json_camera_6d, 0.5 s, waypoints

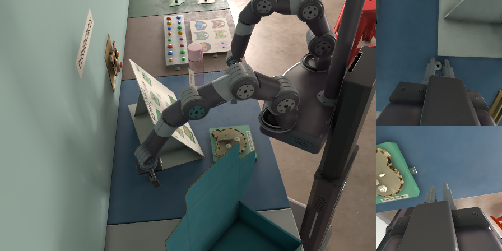R 206 -119 1714, 7 71 70, -3 -70 71, 20. L -150 193 1530, -1 41 91, 98 -17 8, 21. Base. Camera 1229, -6 -71 -70
{"right": {"position": [0.206, -0.119, 1.714], "rotation": [-0.997, 0.070, 0.024, -0.032, -0.699, 0.714], "gripper": 0.020}, "left": {"position": [-0.150, 0.193, 1.530], "rotation": [-0.191, -0.897, 0.399, 0.982, -0.171, 0.083], "gripper": 0.021}, "base": [0.000, 0.000, 0.000]}

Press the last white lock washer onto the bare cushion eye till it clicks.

{"right": {"position": [0.207, -0.119, 1.714], "rotation": [-0.997, 0.070, 0.024, -0.032, -0.699, 0.714], "gripper": 0.020}, "left": {"position": [-0.150, 0.201, 1.539], "rotation": [-0.191, -0.896, 0.401, 0.982, -0.171, 0.084], "gripper": 0.021}, "base": [0.000, 0.000, 0.000]}
